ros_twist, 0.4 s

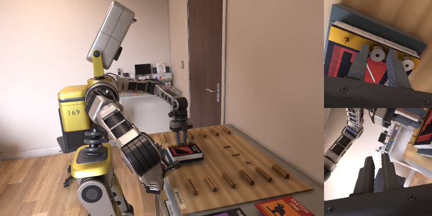R 270 -113 148, 32 93 19, 57 -3 -82, 13. L 412 68 87, 0 0 -100, 98 18 0, 29. Base. Camera 112 -1045 604, 17 95 -27, 98 -20 -5

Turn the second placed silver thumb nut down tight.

right_twist: {linear: {x: 0.000, y: 0.000, z: 0.000}, angular: {x: 0.00, y: 0.00, z: 0.00}}
right_gripper: {position: 0.013}
left_twist: {linear: {x: 0.000, y: 0.000, z: 0.000}, angular: {x: 0.00, y: 0.00, z: 2.08}}
left_gripper: {position: 0.029}
cmd_vel: {linear: {x: 0.000, y: 0.000}, angular: {z: 0.000}}
